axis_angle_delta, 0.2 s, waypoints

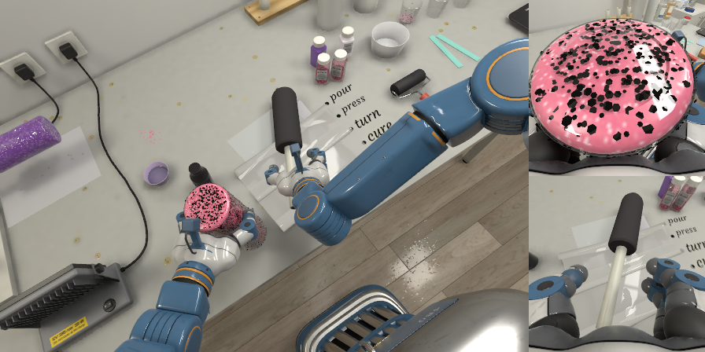R 559 -15 124, 76 -25 -60, -31 -95 0, 68, tips 0 -47 116, 15 44 117, -15 44 117. L 501 181 228, 67 -60 -44, -61 -78 13, 74, tips 0 49 116, 15 -47 117, -16 -49 117. Camera 285 161 748, 42 -15 -90, -52 -85 -10

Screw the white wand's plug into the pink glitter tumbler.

right position: 0.8 0.0 -2.5; rotation: 0.00 0.00 -1.00 5.5; gripper: 6.1; thumb: 0.0 0.4 0.0; index: 0.0 -0.5 0.0; middle: 0.0 -0.5 0.0
left position: 1.1 1.9 1.3; rotation: -0.78 0.11 0.62 8.9; gripper: 6.0; thumb: 0.0 -2.2 -0.4; index: 0.1 1.8 -0.3; middle: 0.1 1.8 -0.2
